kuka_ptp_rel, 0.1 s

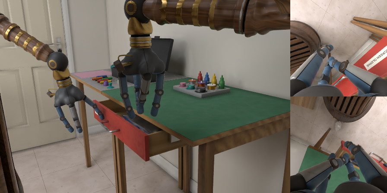R joints 27 65 -107 135 60 -97 42, 350 18 904, 0 0 -100, 37 93 0, 0, tips 0 28 160, 32 6 189, -1 36 190, -32 4 190. L joints 102 83 -145 128 36 -47 -59, 315 463 739, 18 -3 -98, 32 95 3, 0, tips 0 -27 161, 32 -5 189, -1 -35 190, -107 2 180. Torso joints 385. Base. Camera -70 -560 1134, 58 78 -26, 80 -60 -3

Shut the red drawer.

R: PTP_REL {A1 0.07, A2 -0.09, A3 -0.26, A4 -0.16, A5 -0.24, A6 0.18, A7 -0.12}
R: SET_middle({middle_x 0.0, middle_y -2.8, middle_z -0.2})
L: PTP_REL {A1 -1.21, A2 -0.47, A3 -0.37, A4 -1.15, A5 -1.78, A6 1.76, A7 2.31}
L: SET_ring({ring_x 0.6, ring_y -2.0, ring_z -0.4})
SET_torso({t1 2.1})
